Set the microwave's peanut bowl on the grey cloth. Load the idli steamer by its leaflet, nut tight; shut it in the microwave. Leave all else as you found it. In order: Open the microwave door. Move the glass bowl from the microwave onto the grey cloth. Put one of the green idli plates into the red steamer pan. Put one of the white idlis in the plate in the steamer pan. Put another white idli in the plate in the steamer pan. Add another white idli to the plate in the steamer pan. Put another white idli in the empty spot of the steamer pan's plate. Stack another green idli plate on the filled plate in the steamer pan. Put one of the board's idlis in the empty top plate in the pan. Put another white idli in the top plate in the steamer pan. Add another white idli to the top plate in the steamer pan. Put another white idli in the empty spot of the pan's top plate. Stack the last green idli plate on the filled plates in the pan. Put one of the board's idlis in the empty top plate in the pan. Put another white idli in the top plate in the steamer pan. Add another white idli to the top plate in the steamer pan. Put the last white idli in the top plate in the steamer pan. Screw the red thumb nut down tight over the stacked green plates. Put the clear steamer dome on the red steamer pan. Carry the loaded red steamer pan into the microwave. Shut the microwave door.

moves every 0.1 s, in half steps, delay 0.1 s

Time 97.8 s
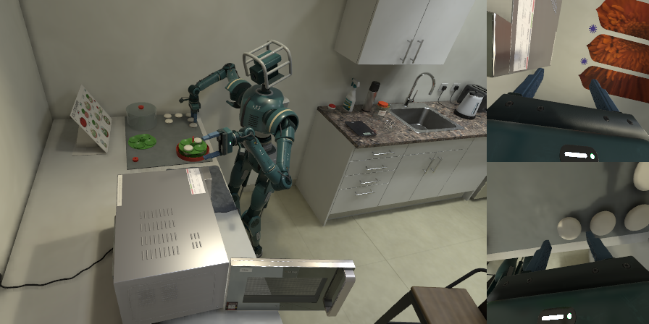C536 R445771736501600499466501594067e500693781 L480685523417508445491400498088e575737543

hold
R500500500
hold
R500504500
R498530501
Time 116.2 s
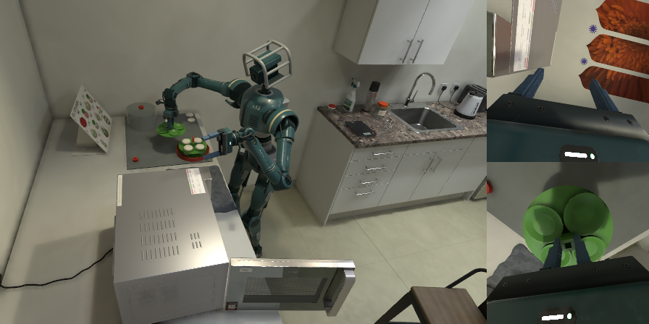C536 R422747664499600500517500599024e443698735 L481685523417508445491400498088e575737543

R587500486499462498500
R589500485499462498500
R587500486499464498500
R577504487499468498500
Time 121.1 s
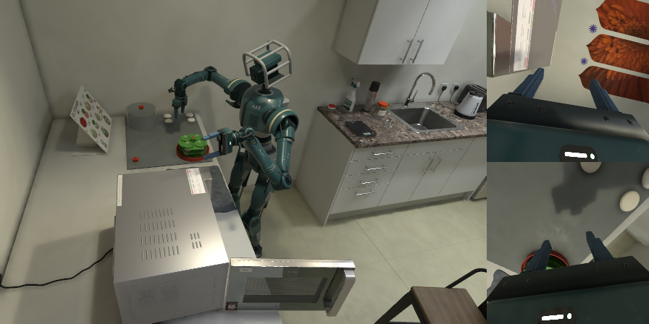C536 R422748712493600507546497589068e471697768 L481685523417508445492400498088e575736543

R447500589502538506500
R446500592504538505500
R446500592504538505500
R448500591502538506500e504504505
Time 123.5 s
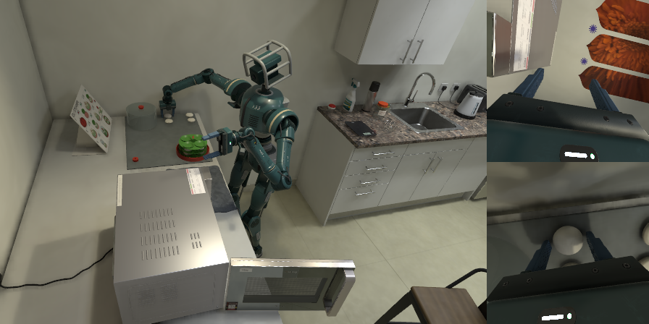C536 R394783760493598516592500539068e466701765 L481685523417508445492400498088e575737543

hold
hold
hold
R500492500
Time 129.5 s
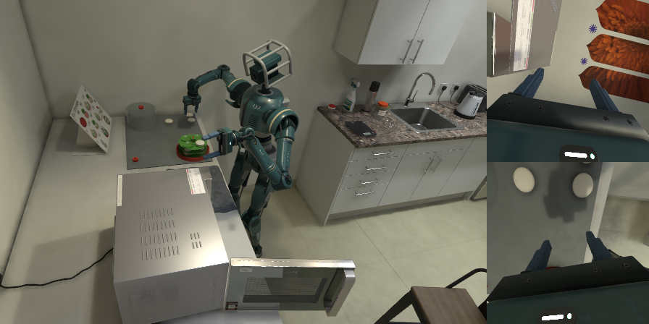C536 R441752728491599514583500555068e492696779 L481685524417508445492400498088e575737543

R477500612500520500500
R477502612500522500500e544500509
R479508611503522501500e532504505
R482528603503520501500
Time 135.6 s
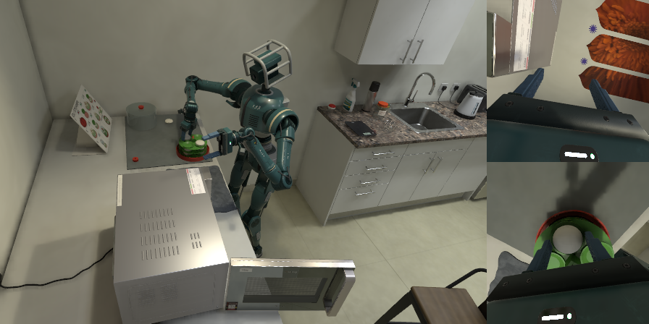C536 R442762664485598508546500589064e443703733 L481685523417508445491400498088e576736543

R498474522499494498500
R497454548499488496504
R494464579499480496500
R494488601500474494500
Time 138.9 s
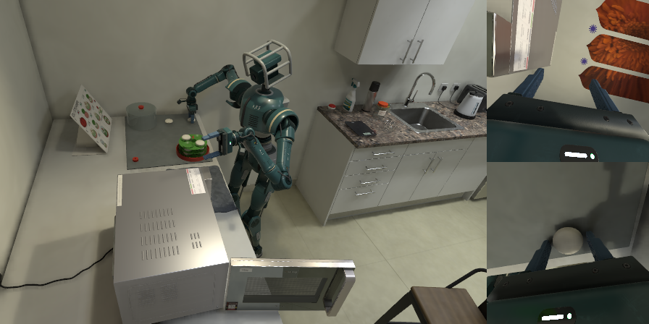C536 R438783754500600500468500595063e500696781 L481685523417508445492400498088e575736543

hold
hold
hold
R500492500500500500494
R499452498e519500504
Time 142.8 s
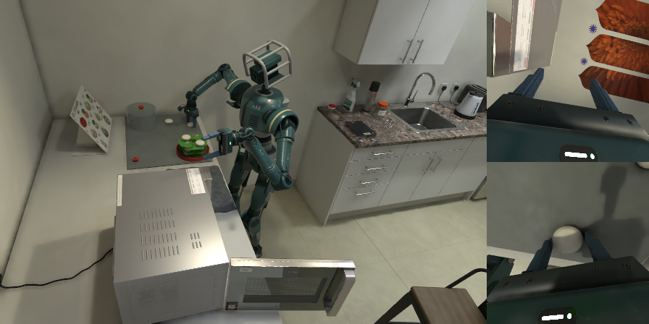C536 R440783738500600500431500573056e493694779 L481685523417508445492400498088e575737543

hold
R500492500
R499454498500500500494
R500414494e534498510
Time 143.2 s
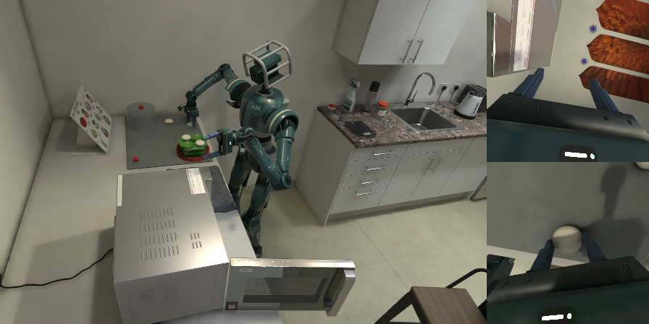C536 R440779738500600500431500573054e495694779 L480685524417508445491400498088e575737543

R502396482e529504508
R501398465e507506502
R503412443500494500500e483506496
R506428422499490498500e457508489
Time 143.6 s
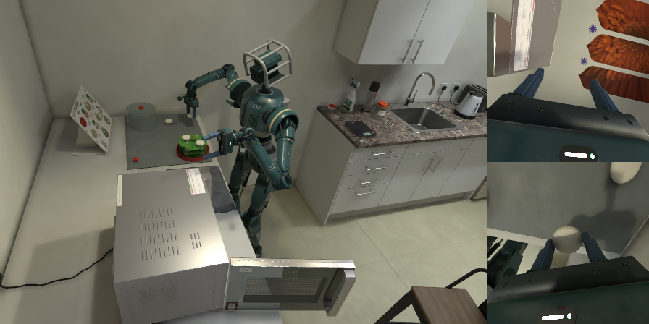C536 R441760733500600500431500573054e498694780 L481685524417508445492400498088e576736543

R509450406499488498500e434508479
R509472396500488500500e417508470
R512490392500488500500
R511496391500488500500
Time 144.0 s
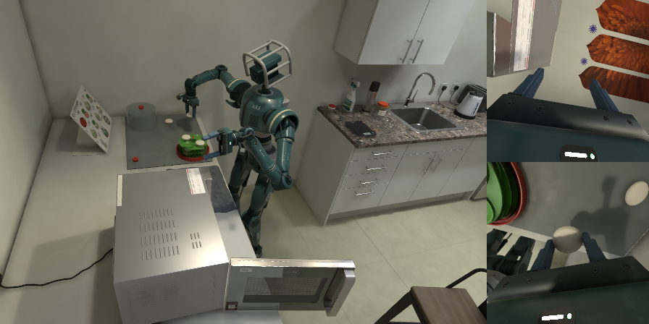C536 R443751710500600500424500566054e481696774 L481685523417508445491400498088e575736543

R511500391499488498500
R511500391499488498500
R511500391500488500500
R511500391498488501500
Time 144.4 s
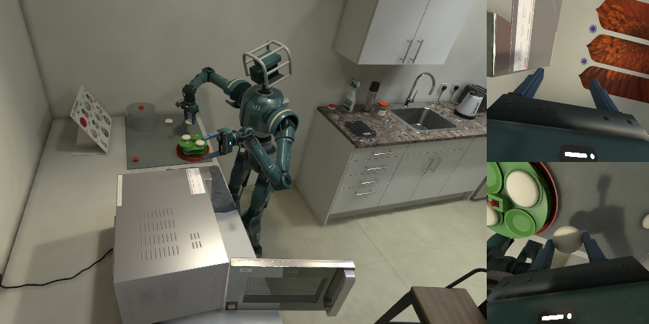C536 R444751689501600500420500560054e465698764 L481685523417508445491400498088e575736543

R511500391498488501500e424506403
R511500391498488501500e432500398
R509500391500490500500
R510502393500490500500
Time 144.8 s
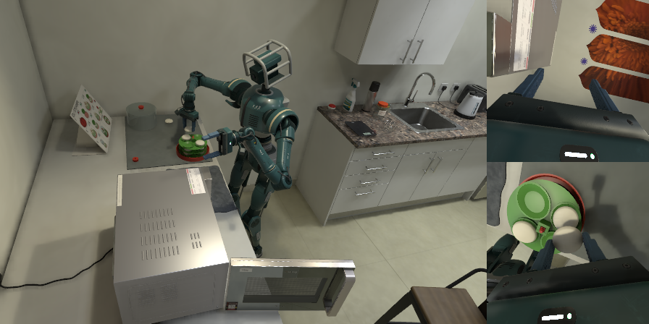C536 R446751666500600500415500552054e448699744 L481685524417508445491400498088e575736543

R510514404498490501500
R510526421498490501500
R505522453
hold
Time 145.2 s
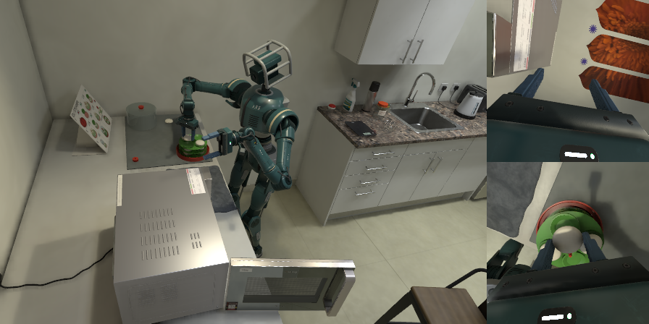C536 R448754647500600500411500546054e439702723 L481685523417508445491400498088e575736543

hold
hold
hold
hold
R501522502
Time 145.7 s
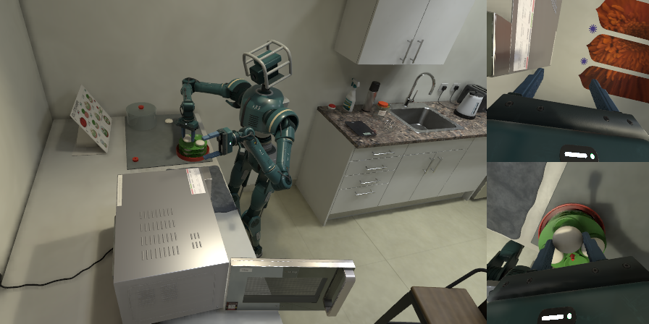C536 R448755646500600500411500546054e439702721 L481685523417508445492400498088e575736543

R501542504
R501542504
R501526502500500500510
R500512500
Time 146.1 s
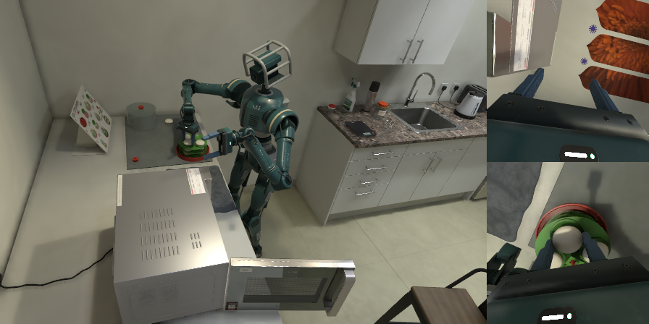C536 R448761647500600500411500546054e439705721 L480685523417508445491400498088e575736543

hold
hold
R499494503
R495460508
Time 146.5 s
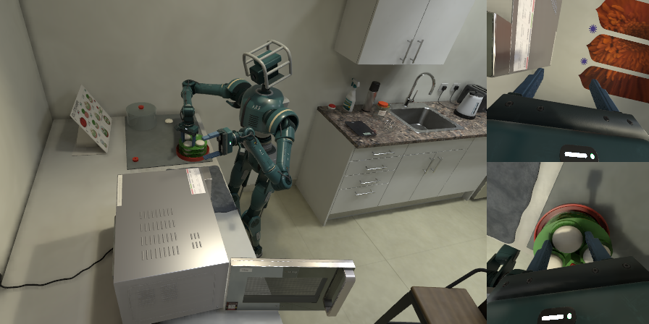C536 R448763647500600500411500546064e439706721 L481685523417508445491400498088e575736543

R487430522500500500504
R473446551
R459480582e526484582
R451500599e537488599
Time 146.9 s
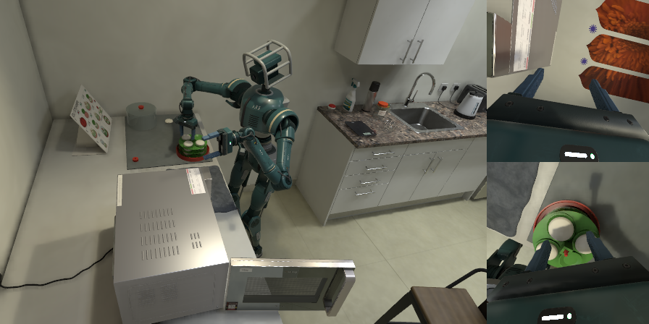C536 R445753652500600500411500546068e440702727 L481685523417508445492400498088e575736543

R451502599e542492591
R452500596e545494583
R450500597500502500500
R448500598
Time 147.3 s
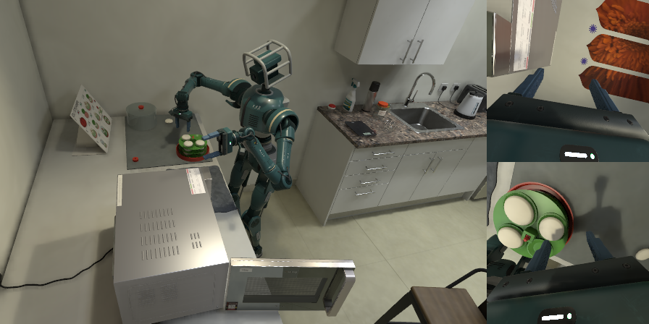C536 R435752673500600500411500546068e449700747 L481685523417508445492400498088e576736543

R450500597
R450500597
R450500597
R450500597
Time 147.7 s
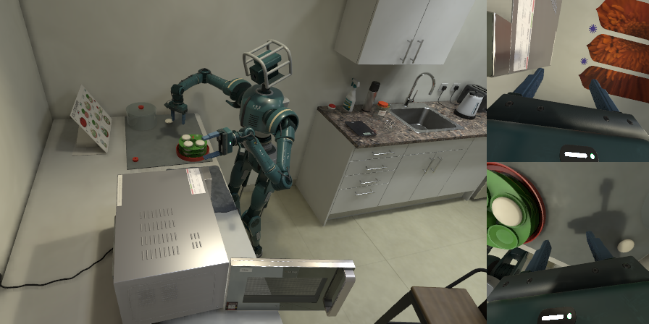C536 R425753694500600499412501547068e460699760 L481685523417508445492400498088e576736543

R450500597
R450500597
R450502597
R450504597503502501500
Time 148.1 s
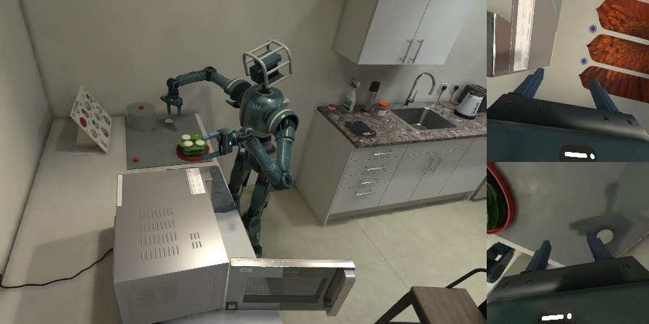C536 R414752715501600499412501547068e468697767 L481685523417508445492400498088e576736543

R452508596
R455528588
R461552577
R474580553
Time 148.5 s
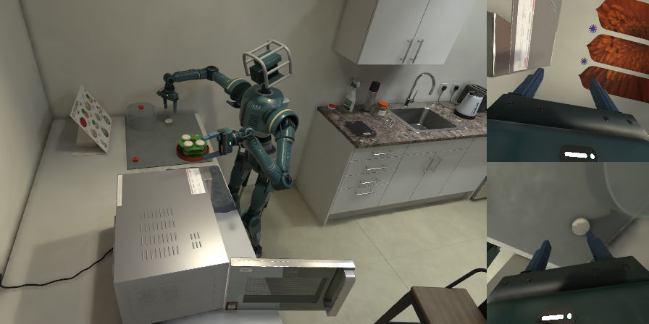C536 R404755735501600500412501548068e471697769 L481685523417508445492400498088e576736543

R487592527
R497564508
R499522503
hold
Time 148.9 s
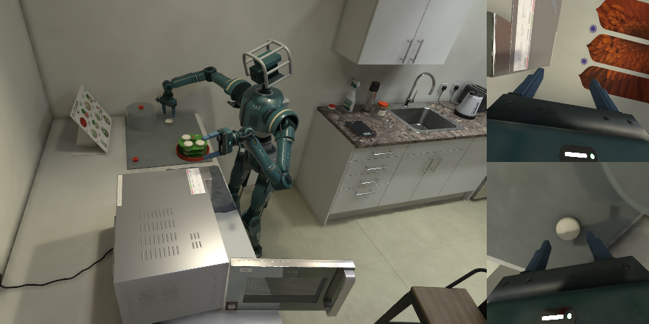C536 R401771743501600500412501548068e469698767 L480685523417508445491400498088e576736543

hold
hold
R499530496
R498558494
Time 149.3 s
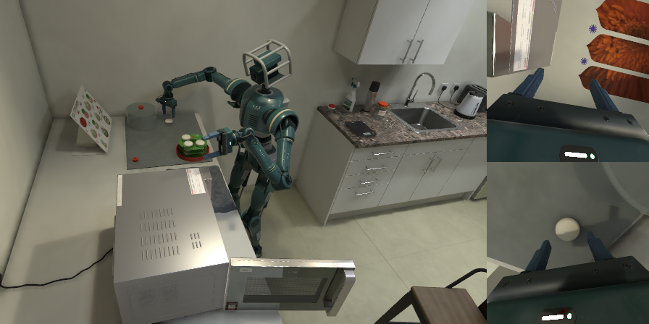C536 R401771743500600500412500548068e469698767 L481685523417508445492400498088e576736543

R498560494
R497544499
R500522500
hold
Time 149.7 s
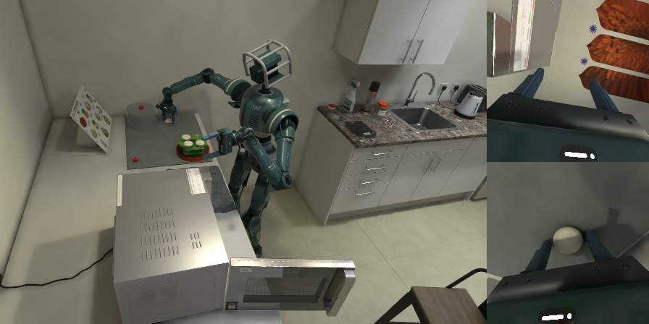C536 R400783742500600500412500548068e466700765 L481685523417508445491400498088e576736543

hold
R500500500500500500483
hold
hold
hold
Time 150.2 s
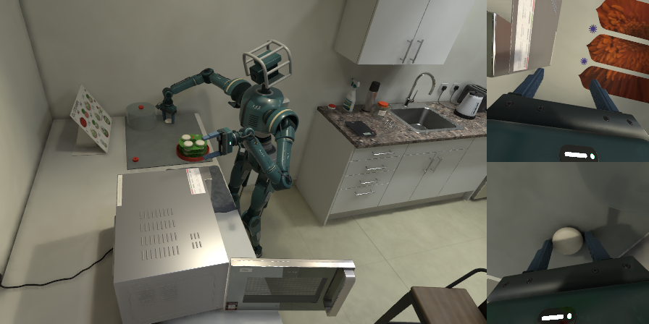C536 R400783742500600500412500548055e466700765 L481685523417508445492400498088e576736543

hold
hold
R502494499500500500495
R501456497
R502416495
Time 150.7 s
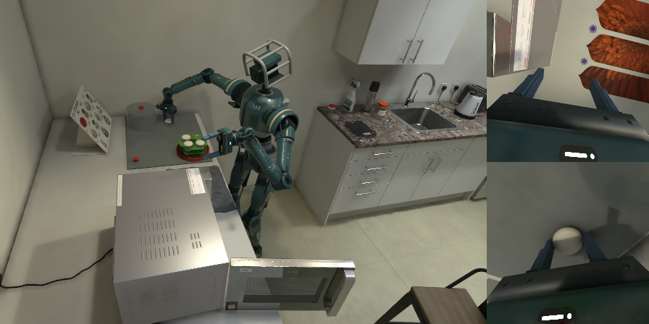C536 R400782742500600500412500548054e466700765 L480685523417508445491400498088e576736543

R511398485
R523402472
R539420452e522496517
R553442437e518502512
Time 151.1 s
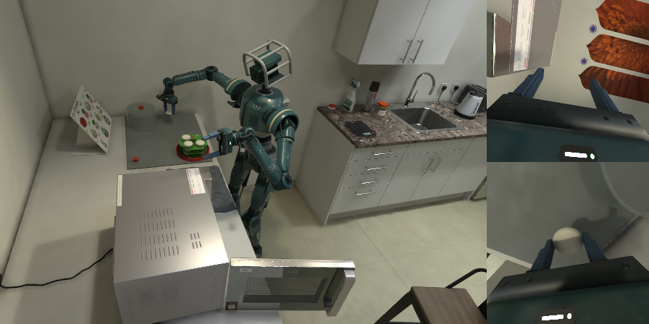C536 R404761738500600500412500548054e471697768 L481685523417508445492400498088e576736543

R562466427e512502508
R565482419e504498505
R569494417497498499500
R571500417
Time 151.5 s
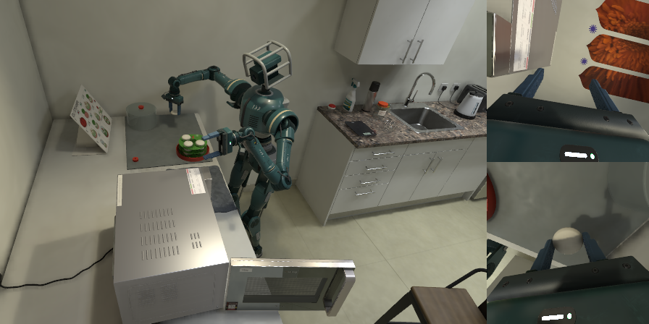C536 R417754722499600501412499548054e473697770 L481685523417508445491400498088e575737543

R571502417
R568502416
R569500417
R569500417
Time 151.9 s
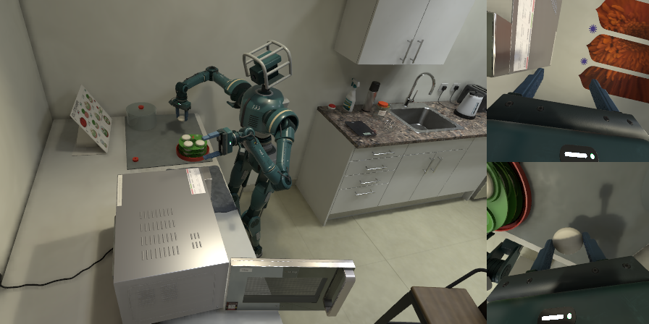C536 R431755704499600500412499547054e471697768 L481685523417508445491400498088e575737543

R569500417e456506464
R569500417e450502453 Le504496500
R569500419
R569498419499498498500
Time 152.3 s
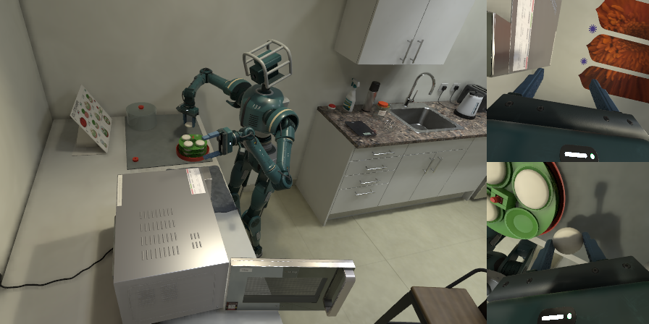C536 R445755686499600500412499547054e461699761 L481685524417508445492400498088e576736543

R569500419
R565500423
R541500452500500500500
R514500482
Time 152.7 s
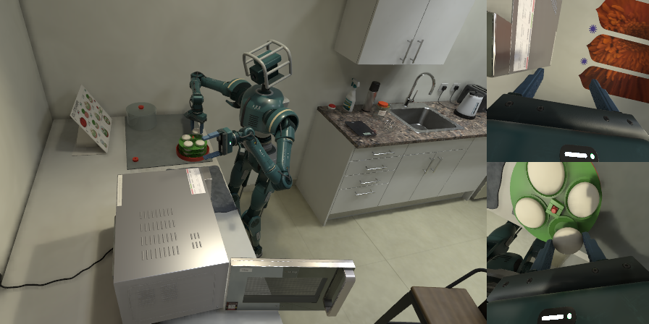C536 R459755669500600500411500546054e447701743 L481685523417508445491400498088e576736543

hold
hold
hold
hold
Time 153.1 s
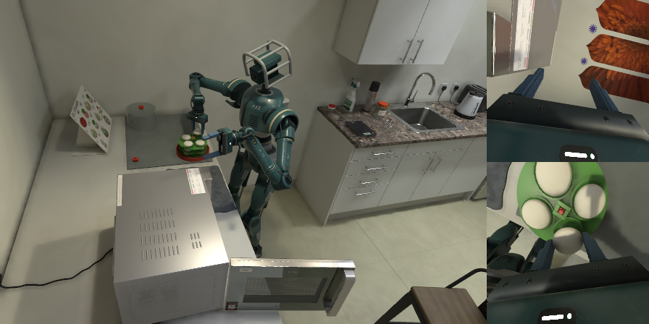C536 R459755669500600500411500546054e447701743 L481685524417508445492400498088e576736543

R498522501
R496542501
R498542501
R500528500500500500510
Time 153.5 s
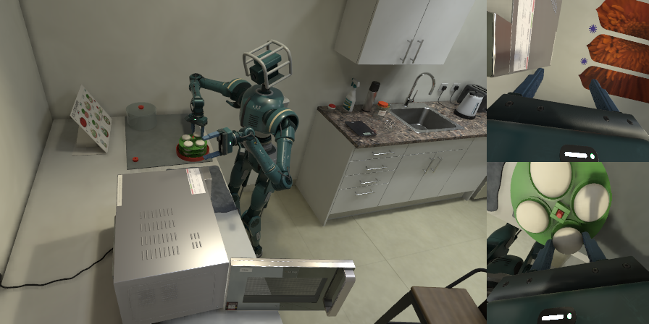C536 R459760669500600500411500546054e447703743 L481685523417508445491400498088e576736543

R500512500
hold
R500500500
R499494498
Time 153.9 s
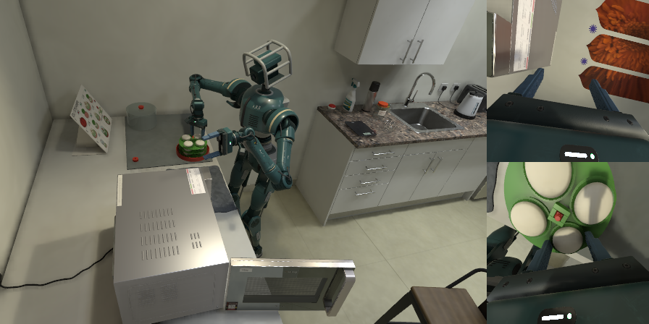C536 R459763669500600500411500546064e447704743 L481685523417508445492400498088e576736543

R496460495500496500500
R487428488500488500490
R462442463500464500500e481476469
R435478437500440500500e472490440
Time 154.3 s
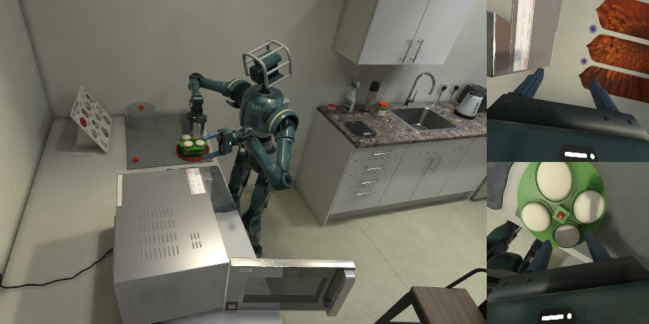C536 R457753667500600500408500540059e447702742 L481685524417508445492400498088e576736543

R421500424500426500500e471500430
R420504422498424501500e474500428
R421502424498424501500
R421500424498424501500
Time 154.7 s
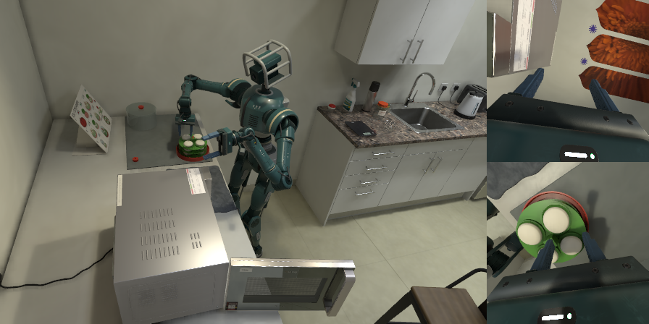C536 R441752652501600500401501488054e441700728 L481686523417508445491400498088e576736543

R421500424498424501500
R421502424499426503500
R421502424499426503500
R421502424499424503500
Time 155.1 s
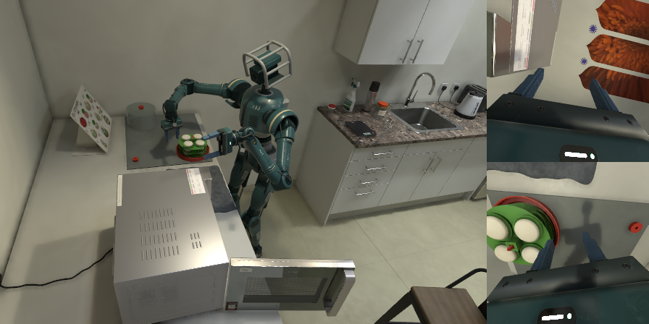C536 R424752636501600500421501438054e437701712 L481685523417508445491400498088e575736543

R422504425499424503500e505494403
R425508428499426503500e512496399
R433528438499434503500e519504405 Le498502501
R446552450498446501500
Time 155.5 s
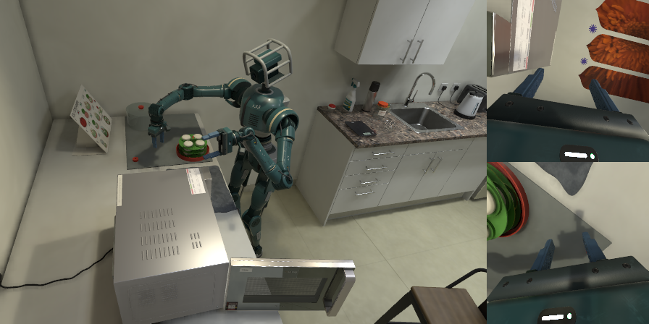C536 R408753621501600500465500406054e438700691 L481685524417508445492400498088e576736543

R464580469499468503500
R483592483
R494568496
hold
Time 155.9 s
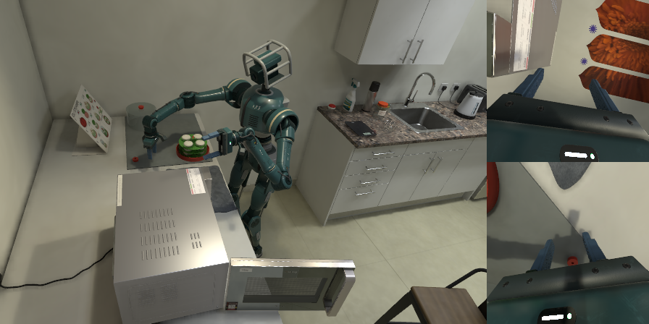C536 R402769615500600500484500401054e442707678 L481685523417508445491400498088e575736543

hold
R500500500
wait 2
B502498500
B508492500
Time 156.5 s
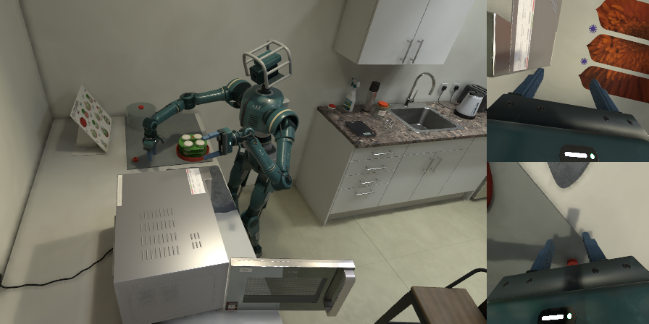C536 R401770615500600500483500401054e442708677 L481685523417508445492400498088e575736543

B516483500
B524475500
B528471501
B529471501
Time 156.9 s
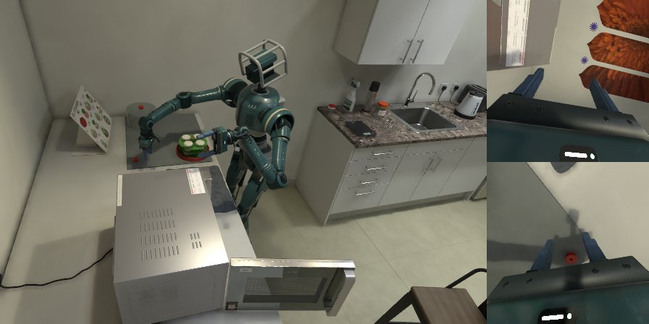C536 R393770616499600500483500401054e434708679 L473685525417508445492400498088e567736545

B526474501
B521479500
B512487500
hold
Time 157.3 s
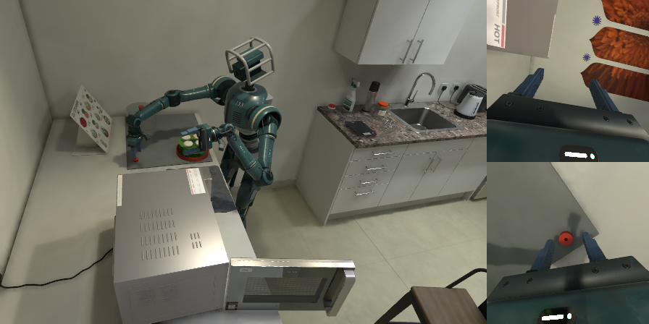C536 R377771619500600500483500401054e419708682 L456686528417509445491400498088e552736548

R504496500500500500500
hold
hold
hold
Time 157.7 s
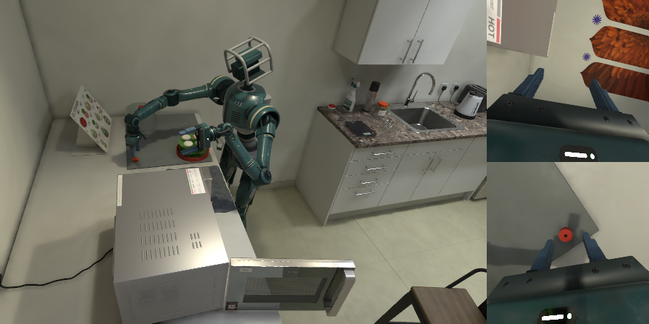C536 R377770620500600500484500401054e417708682 L456685528417508445492400498088e551736548

hold
hold
hold
hold
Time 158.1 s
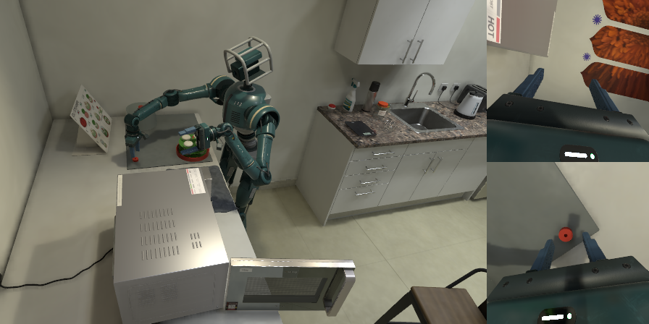C536 R376770620500600500483500401054e417708682 L456685528417508445492400498088e550736548

R494532507500500500493
R488560513500500500491
R492566512
R495546504500500500465
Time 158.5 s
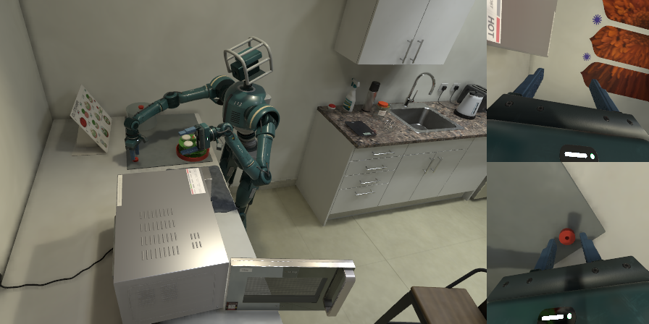C536 R375778622500600500483500401045e418711682 L456685528417508445491400498088e550736548

R500524500
hold
R500502500
R500496500
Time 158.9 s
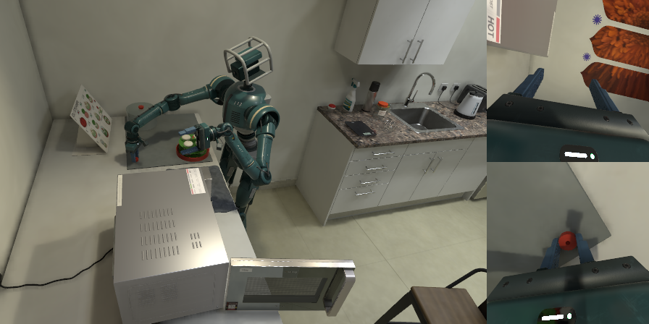C536 R375783622500600500483500401031e419714680 L456685528417508445492400498088e550736548

R500458500
R500414500
R505390502
R511390506e483440528
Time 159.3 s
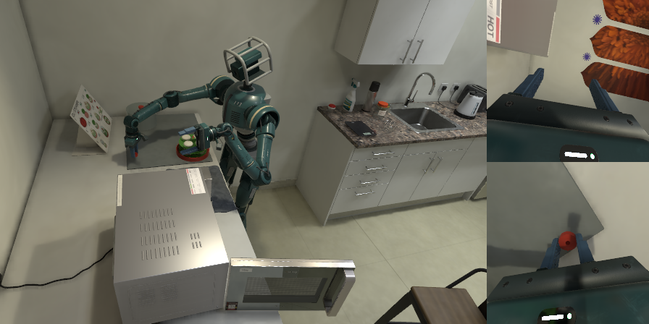C536 R375768622500600500483500401031e417708684 L456685528417508445492400498088e550736548

R521392511e483444534
R532398515502496499500e487450537
R547410522501472497500
R561424530499446498500
